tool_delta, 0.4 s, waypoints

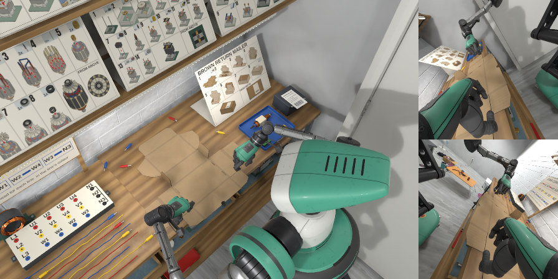R 167 1375 906, -13 99 -7, -79 -14 -60, 16, tips 17 25 107, 17 69 108, 6 44 74, -10 41 66, -21 39 60. L -79 1376 672, 9 99 11, -64 14 -75, 17, tips 17 -25 107, 17 -69 108, 6 -43 74, -10 -40 66, -21 -39 60. Base. Camera 1410, 1 79 61, 100 -1 0

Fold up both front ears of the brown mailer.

R513505538500501500501t500500500i500499500m500500499r500500500l500500500 L512495538500501500501t500501500i500500500m500500500r500500500l500500500 B500500500
